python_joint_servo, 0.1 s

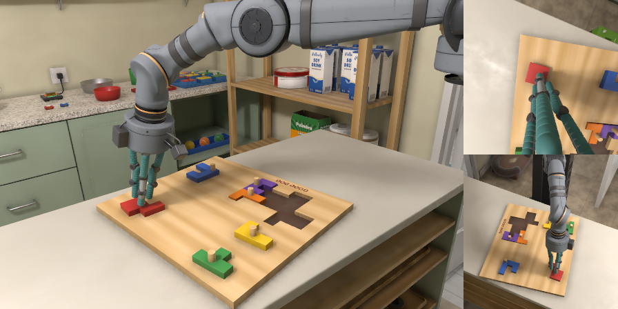R joints -20 -9 84 33 -15 55 -48, 729 338 53, 24 12 -96, 87 -47 16, 21. Torso joints 841. Camera 19 576 433, 76 -53 -37, -58 -81 -4
arm.servo_j([-0.352, -0.152, 1.469, 0.577, -0.267, 0.956, -0.831])
arm.gripper.move(0.021)
torso.move(0.841)

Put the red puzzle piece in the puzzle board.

arm.servo_j([-0.371, -0.128, 1.503, 0.523, -0.272, 0.978, -0.843])
arm.gripper.move(0.019)
